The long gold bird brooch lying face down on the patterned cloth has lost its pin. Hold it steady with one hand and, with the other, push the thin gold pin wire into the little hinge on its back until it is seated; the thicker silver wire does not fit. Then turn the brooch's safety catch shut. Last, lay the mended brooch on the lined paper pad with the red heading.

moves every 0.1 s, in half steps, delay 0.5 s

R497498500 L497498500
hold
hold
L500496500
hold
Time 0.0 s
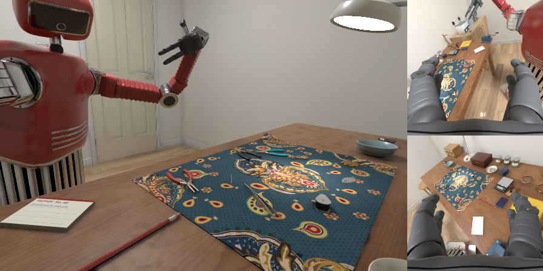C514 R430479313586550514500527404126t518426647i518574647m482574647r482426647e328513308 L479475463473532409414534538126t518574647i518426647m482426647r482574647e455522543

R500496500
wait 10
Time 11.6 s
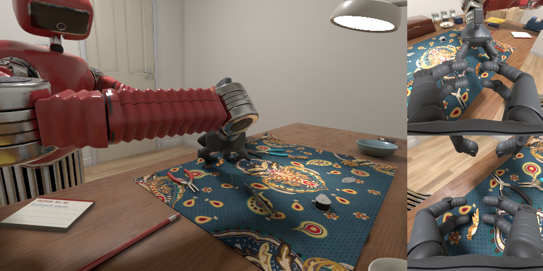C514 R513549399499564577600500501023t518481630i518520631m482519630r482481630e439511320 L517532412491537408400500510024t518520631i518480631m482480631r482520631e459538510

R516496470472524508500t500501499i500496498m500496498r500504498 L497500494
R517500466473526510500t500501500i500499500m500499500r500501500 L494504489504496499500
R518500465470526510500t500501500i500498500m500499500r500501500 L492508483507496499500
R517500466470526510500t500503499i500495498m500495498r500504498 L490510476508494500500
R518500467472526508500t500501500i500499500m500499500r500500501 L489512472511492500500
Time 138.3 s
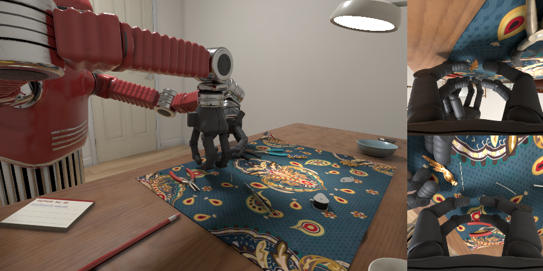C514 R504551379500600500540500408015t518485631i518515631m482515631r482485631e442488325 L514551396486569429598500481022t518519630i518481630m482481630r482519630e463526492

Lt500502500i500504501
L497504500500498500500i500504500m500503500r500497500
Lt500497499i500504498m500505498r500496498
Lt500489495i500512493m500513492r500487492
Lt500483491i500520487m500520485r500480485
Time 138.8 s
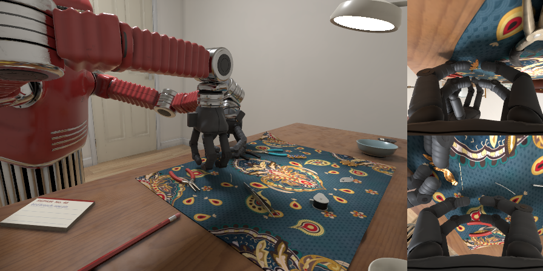C514 R504551379500600500540500408015t518485631i518515631m482515631r482485631e442488325 L514551396486569429598500481014t518515630i518486630m482487631r482513630e463526492

L499502501t500485492i500519488m500518487r500481487
Lt500492497i500510495m500514492r500486492
Lt501495498i500507498m500510495r500490495
Lt501496499i500505499m500508497r500492497
Lt500497500i500503500m500506498r500494498
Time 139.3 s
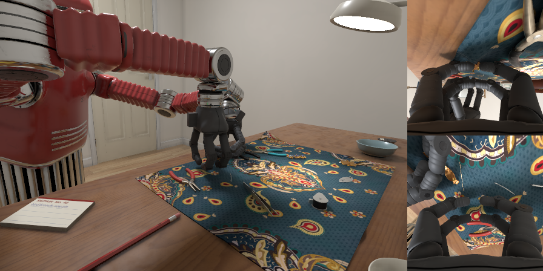C514 R504551379500600500540500408015t518485631i518515631m482515631r482485631e442488325 L514552396487569429598500481002t518511628i518493627m482494628r482506628e463526492

Lt500499501i500500502m500504499r500496500
Lm500504499r500497500
Lt500500501i500499502m500503499
Lr500498499
Lt500500501i500499501m500502499r500498499
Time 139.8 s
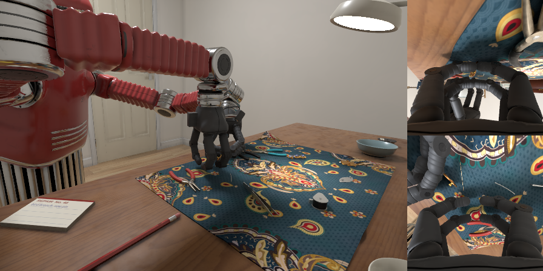C514 R504551379500600500540500408015t518485631i518515631m482515631r482485631e442488325 L514551396487569429598500481000t519509628i518495626m482494629r482505628e463526492

Li500499501
Lt500501502i500498502m500501500r500499500
L497500500
Lt500498500i500503499m500506497r500495497
L499498499r500494497
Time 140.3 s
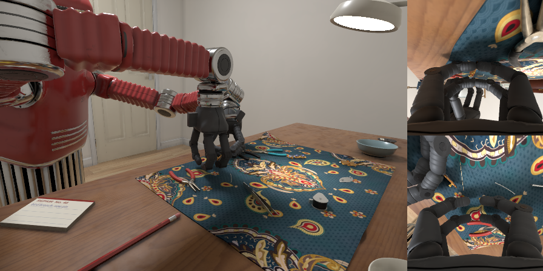C514 R504551379500600500540500408015t518485631i518515631m482515631r482485631e442488325 L514551396487569429598500481000t518509629i518494628m482494630r482506630e463526492

hold
hold
hold
hold
L497498500
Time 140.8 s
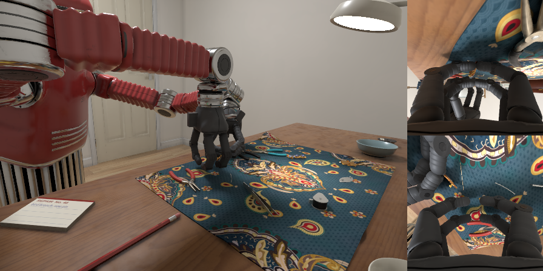C514 R504551379500600500540500408015t518485631i518515631m482515631r482485631e442488325 L514551396487570429598500481000t518508629i518494629m482494630r482506630e463526492

L497496500
L497492500
L499490499i500503499
L500490500t500498499m500506497r500494497
Li500503499
Lt500497499i500504498m500507496r500493496
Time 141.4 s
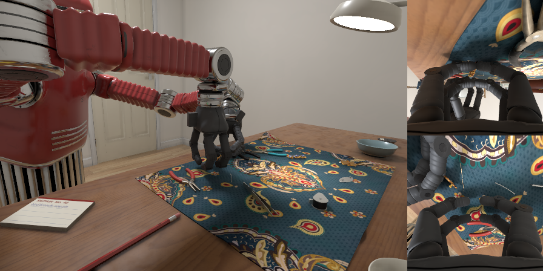C514 R504551379500600500540500408015t518485631i518515631m482515631r482485631e442488325 L514551396486569429598500481000t518508629i518494629m482494630r482506630e463526492

Lt500496498i500505497m500508495r500492495
Li500506497m500509495r500491495
Lt500495497i500507496m500510494r500490494
Li500508496m500511494r500489494
Lt500494497i500509495
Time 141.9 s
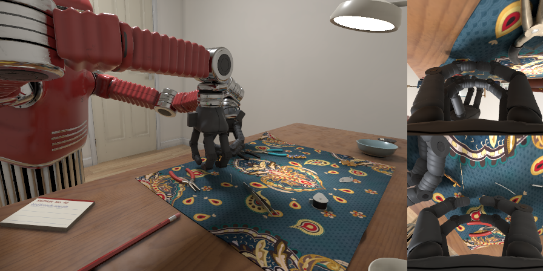C514 R504551379500600500540500408015t518485631i518515631m482515631r482485631e442488325 L514550396486569429598500481000t518508629i518495629m482494630r482506630e463526492

Lt500494496m500512493r500488493
L497498500t500493496i500510494m500513492r500487492
L497502500t500492495i500511493m500514491r500486491
L497504500i500512493m500515491r500485491
L500504500t500491494i500513492m500516490r500484490
L500504500m500517489r500483489
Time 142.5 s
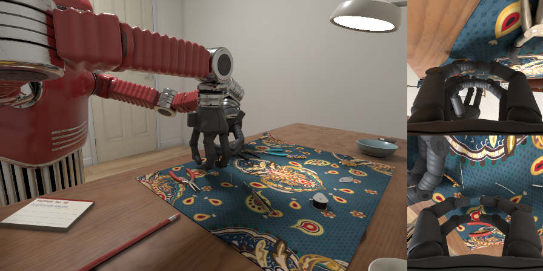C514 R504551379500600500540500408015t518485631i518515631m482515631r482485631e442488325 L514550396486569429598500481000t518508630i518495629m482494631r482506631e463526492

L499506501t500490493i500514491m500518488
L500506500t500491494i500512492m500516489r500484489
Lt500495497i500506497m500508494r500492494
Lt500501499i500498500m500499498r500501498
L503506500t500504501i500493502m500494500r500506500
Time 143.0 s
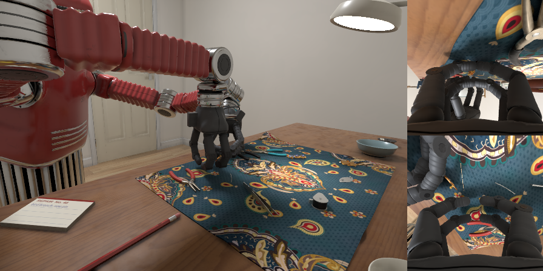C514 R504551379500600500540500408015t518485631i518515631m482515631r482485631e442488325 L514551396486569429598500481000t518508630i518495629m482494631r482506631e463526492

Lt500503501i500494502m500496500r500504500
L501502499t500507502i500491503m500494501r500506501
Lt500506502m500497500r500503500
Lt500509502i500489502m500494500r500506500
Lt500509502i500489503m500496500r500504500
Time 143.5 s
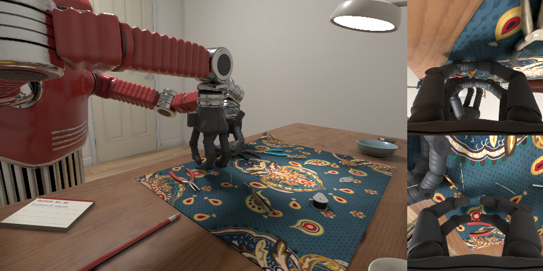C514 R504551379500600500540500408015t518485631i518515631m482515631r482485631e442488325 L514551396487569429598500481000t518508629i518493629m482493630r482507630e463526492

Li500489503
Lt500506502
Lt500504503
Lt500506503i500492503m500498500r500502500
hold
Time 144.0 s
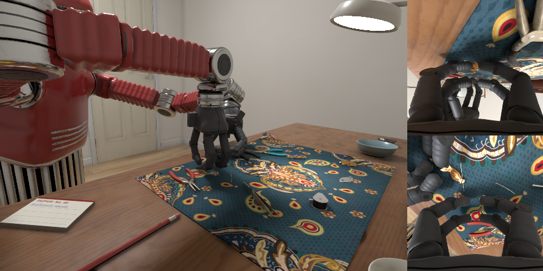C514 R504551379500600500540500408015t518485631i518515631m482515631r482485631e442488325 L515551396487569429598500481013t518515629i518486629m482485631r482515631e463526491

Lm500498500r500502500
hold
L500502500t500503502
L500496500
L500492500
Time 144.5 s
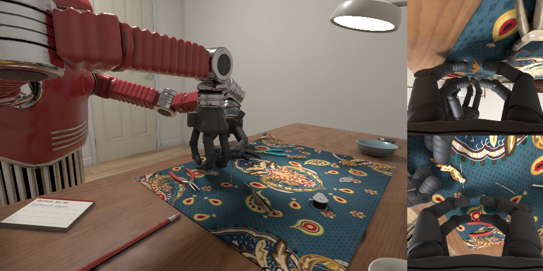C514 R504551379500600500540500408015t518485631i518515631m482515631r482485631e442488325 L515551396487569429598500481023t518520630i518481630m482483631r482517631e463526491

L497486500i500497502
L497482503t501500501i500502500
L500482508t500496498i500505497m500503499r500497499
L503486514t500493496i500508495m500506497r500494497
L501490516t500497499i500504499m500499500r500501500
L500492511
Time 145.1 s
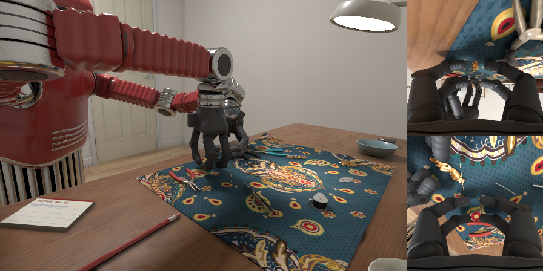C514 R504551379500600500540500408015t518485631i518515631m482515631r482485631e442488325 L515551396486569429598500481030t518522632i518476632m482482631r482518631e463525491

Lt500501501
hold
hold
hold
hold
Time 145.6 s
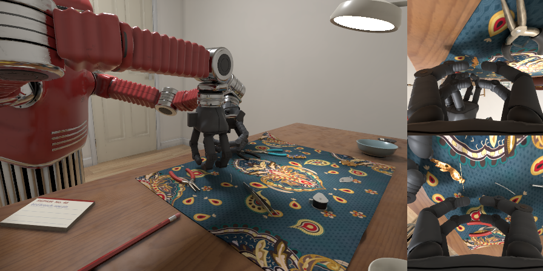C514 R504551379500600500540500408015t518485631i518515631m482515631r482485631e442488325 L515548399486569429598500481019t519518631i518482630m482483630r482517630e463524494

hold
R499498507 L499496504t500501500i500499500m500499500r500501500
R500500514500498500500 L500496511t500505500i500495500m500495500r500505500
R503502523 L501498518t500508501i500492500m500492500r500508500
R504504524500496500500 L503498520t500507500
R501504521 L501496516m500496500r500504500
R500504514 L501496513
R500506508 L500498508
R499508504 L499498504
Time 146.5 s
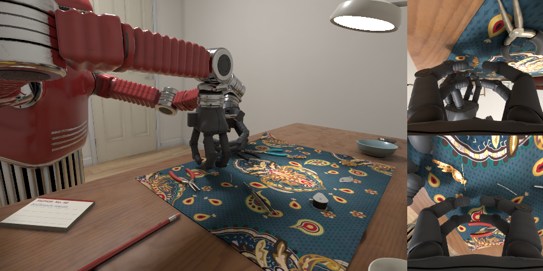C514 R504551380500600500540500408015t518485631i518515631m482515631r482485631e442488326 L516547400486569429598500481022t519519631i518481631m482480631r482520631e463524495

R499508501
R497506500
hold
hold
Rt500501500i500498500m500498500r500502500
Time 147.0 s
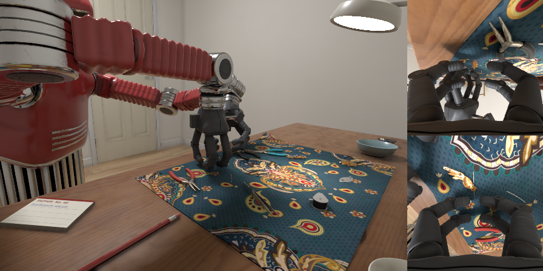C514 R505554384500600500542500409015t518485631i518515631m482515631r482485631e445489328 L516547404486569429598500481036t519526631i518474631m482474631r482526631e463525498

Rt500504500i500495500m500495500r500505500
Ri500495500
Rt500504500i500495500m500495500r500505500
Rt500504500i500495500m500495500r500505500
Ri500495500m500495500r500505500
Rt500504500i500495500m500495500r500505500
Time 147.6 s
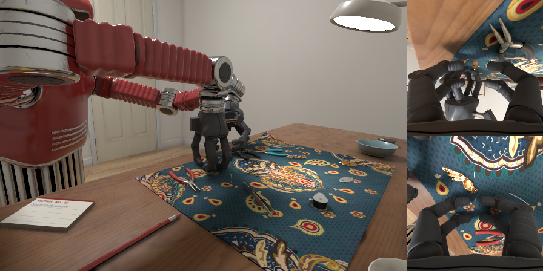C514 R505555385500600500542500409014t518485631i518515631m482515631r482485631e445489328 L516547404486569429598500481036t519526631i518474631m482474631r482526631e463525498

Rt500504500i500495500m500495500r500505500
Rt500504500i500495500m500495500r500505500
Rt500504500i500495500m500495500r500505500
Rt500505499i500495499m500494499r500505499
Rt500506499
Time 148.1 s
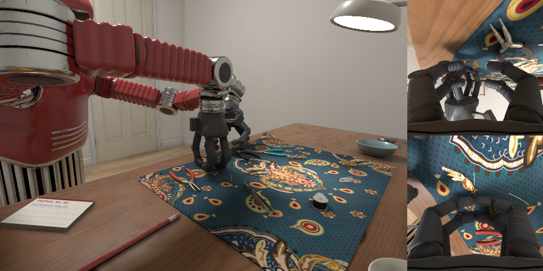C514 R505555385500600500542500409000t518491631i518507631m482507631r482493631e445489328 L516548404486569429598500481036t519526631i518474631m482474631r482526631e463525498

Rt500504497i500493496m500493496r500507496
Rt500510491i500483488m500484488r500516488
Rt500516487i500475480m500476480r500524480
Rt500518486i500473478m500474479r500527478
Rr500526479
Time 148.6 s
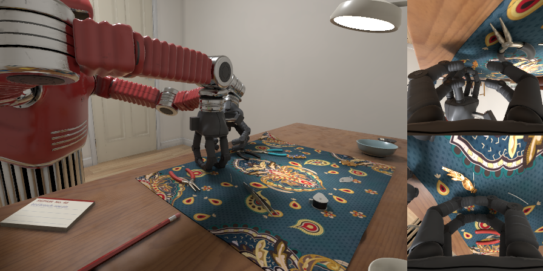C514 R505555385500600500542500409000t518494632i518505633m482506632r482495632e445489328 L516547404486569429598500481036t519526631i518474631m482474631r482526631e463525497

hold
hold
hold
hold
hold
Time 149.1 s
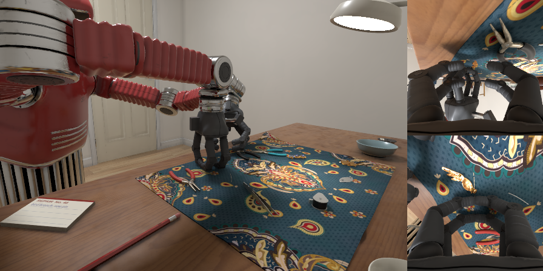C514 R505555385500600501542500409000t518495632i518506632m482505631r482495631e445489328 L516547404486569429598500481036t519526631i518474631m482474631r482526631e463525497

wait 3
R500500500
R500498500e501492504
R499496499
R497496500
R497496500
R496494499
R494496497
R492496497
hold
R496496499
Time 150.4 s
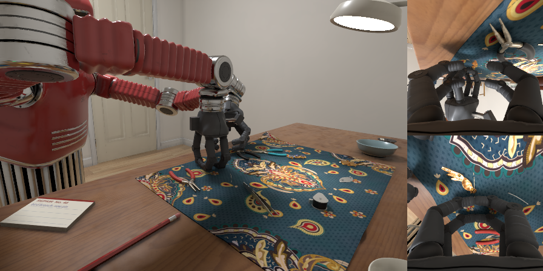C514 R505555384500600500542500409000t518495632i518505632m482505631r482495631e445488328 L516548404486569429598500481036t519526631i518474631m482474631r482526631e463525497

hold
hold
hold
hold
hold
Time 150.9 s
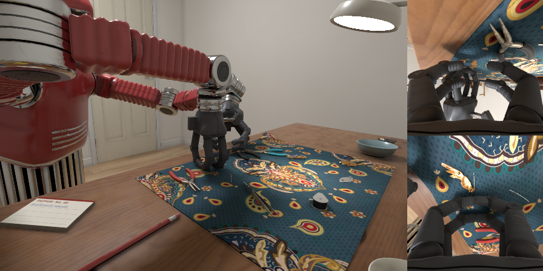C514 R504554384500600500542500409000t518495632i518505632m482505631r482495631e444488328 L516547404486569429598500481036t519526631i518474631m482474631r482526631e463525497

R499496496 Lt500495500i500504500m500504500r500496500
R499494493 Lt500494500i500505500m500505500r500495500
R497484492 Li500505500m500505500r500495500
R496476493500498500500 Lt500497500i500505500m500505500r500495500
R496478496499494501500 Lm500504500r500496500
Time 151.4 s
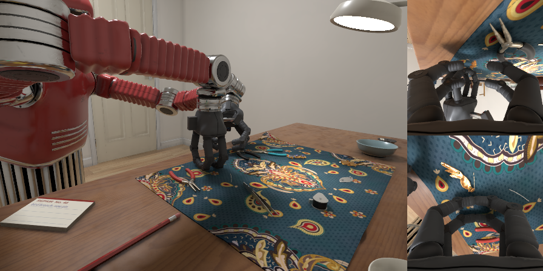C514 R503554384500600500542500409000t518495632i518505632m482505631r482495631e444488327 L516547404486569429598500481036t519526631i518474631m482474631r482526631e463525497

R499486499499490501500 Lt500498500
R501492499499488501500 Lt500501499i500503499m500503499r500498499
R501494499499486501500 Lt500497498i500508497m500508497r500492497
R500496497499486501500 Lt500499500i500501500m500500501r500500501
R500496500499486501500 Li500498501m500498501r500502501
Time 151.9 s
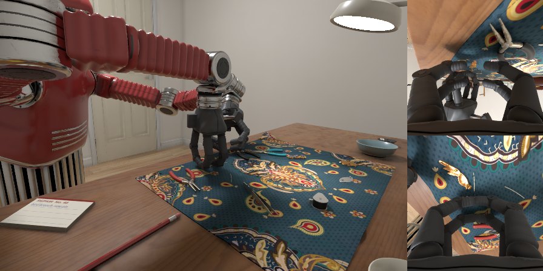C514 R503551382500600500543500410000t518495632i518505632m482505631r482495631e443487327 L516547404486569429598500481024t519520631i518480631m482480631r482520631e463525497

R501496499497486503500 L497498497500498500500
R501496499497486503500 L496498493499496499500r500502500
R501496499499486501500 L496498490497494500500
R501496499499486501500 L496498490497494500500
R501496499499486501500 L496498490497494500500
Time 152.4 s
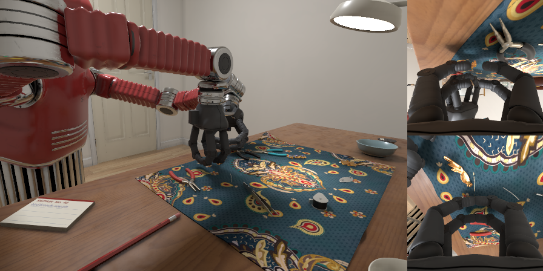C514 R504550382498600499553500415000t518495632i518505632m482505631r482495631e444487327 L516547404486569429598500481017t519518630i518485630m482485630r482515630e463525497

R501496499499486501500 L494498489497492500500
R500496497499486501500 L496498487497492500500
R500496497499486501500 L496498487497492500500
R501496499497486503500 L494498489497494500500
R501496499496486501500 L494500489497494500500
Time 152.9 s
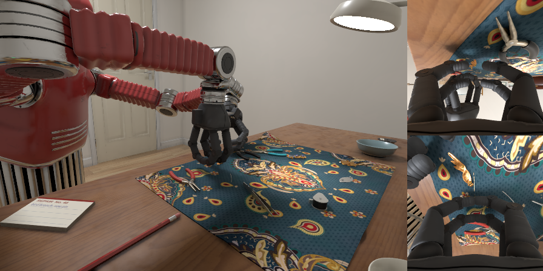C514 R504550381497600497563500423000t518495632i518505632m482505631r482495631e445487329 L516548402489568428599500485020t519518631i518482631m482482631r482518630e463527498

R501496499497486500500 L496500490497492500500
R501496499499486501500 L496500490
R501496499499486501500 L497500492500496500500
R500496500499486501500 L497502492500498500500
R500496500499486501500 L497504492
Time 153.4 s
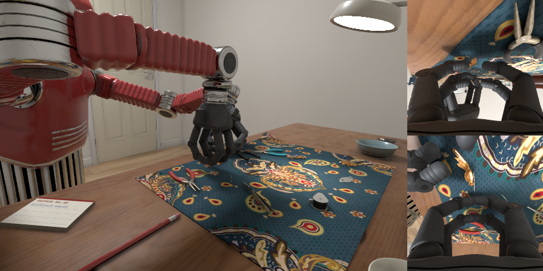C514 R505550381495600495572500430000t518495632i518505632m482505631r482495631e445487330 L515548399494567426600500491020t519518631i518482631m482482631r482518630e463528499

R500496500497486503500 L497504492
R501498499497486503500
R501498499499488501500
R501500501500492500500
R501502504500496500500
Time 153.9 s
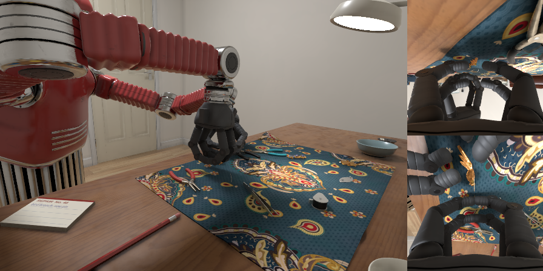C514 R505550380495600493581500441000t518495632i518505632m482505631r482495631e446487331 L515549396497566425600500496020t519518631i518482631m482482631r482518630e462530499

R501504504
R501504504
hold
hold
hold
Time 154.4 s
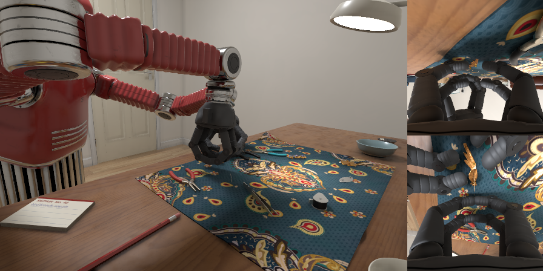C514 R506550380494599491586500449000t518495632i518505632m482505631r482495631e447487332 L515550396497566425600500496020t519518631i518482631m482482631r482518630e462530498

hold
hold
hold
hold
R500498500
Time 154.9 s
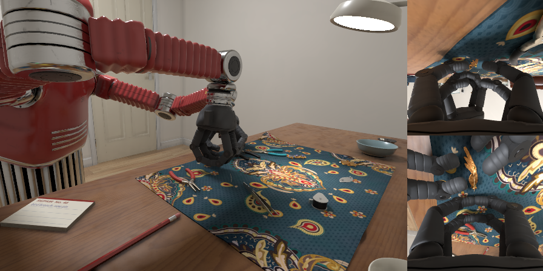C514 R507551381494599491586500450000t518495632i518505632m482505631r482495631e448488333 L515550396497566425600500496020t519518631i518482631m482482631r482518630e462530498

R501498501
hold
R501496504
hold
hold
hold
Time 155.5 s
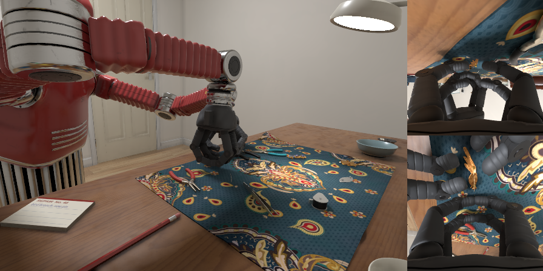C514 R507551381494599491586500450000t518495632i518505632m482505631r482495631e448488333 L515550396497566425600500496020t519518631i518482631m482482631r482518630e462530498

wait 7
R499496501
hold
R500496503
hold
hold
R499498501
Re501492504
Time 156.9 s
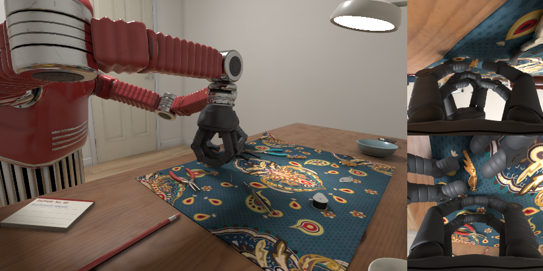C514 R507551382494599491586500450000t518495632i518505632m482505631r482495631e448488334 L515550396497566425600500496020t519518631i518482631m482482631r482518630e462530498

hold
hold
hold
hold
hold
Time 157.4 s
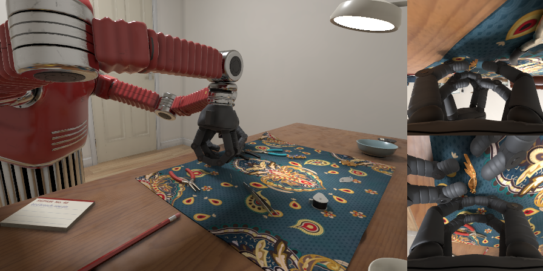C514 R508551382494599491586500450000t518495632i518505632m482505631r482495631e449487334 L515550396497566425600500496020t519518631i518482631m482482631r482518630e462530498

hold
hold
hold
hold
hold
R497496497
hold
R497496497
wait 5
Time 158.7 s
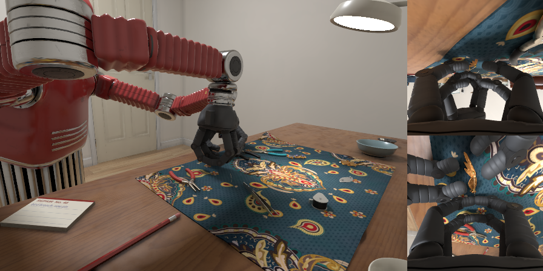C514 R507551382494599491586500450000t518495632i518505632m482505631r482495631e448487334 L515550396497566425600500496020t519518631i518482631m482482631r482518630e462530498

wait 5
L500494500t500498500i500502500m500502500r500498500
L499492499t500494500i500505500m500505500r500495500
Li500505500m500505500
L496494496t500496500i500505500m500505500r500495500
L497496494t500497500i500504500m500504500r500495500
L497496492t500502500i500501500m500501500r500499500
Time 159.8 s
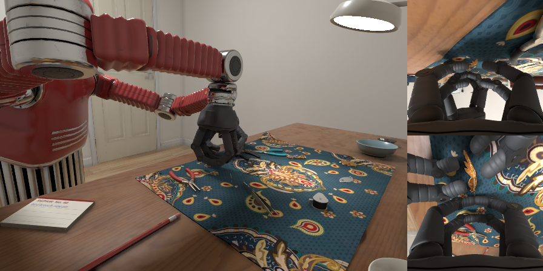C514 R507551382494599491586500450000t518495632i518505632m482505631r482495631e448487334 L515550396497566425600500496019t519518631i518482631m482482631r482518630e462530498

L499498493t500497498i500507497m500507497r500494497
L497498494t500499500i500501500m500501500r500499500
L497500497t500499499i500503499m500503499r500498499
L499502499t500496498i500507497m500507497r500493497
L499502499t500499501i500499501m500499501r500501501
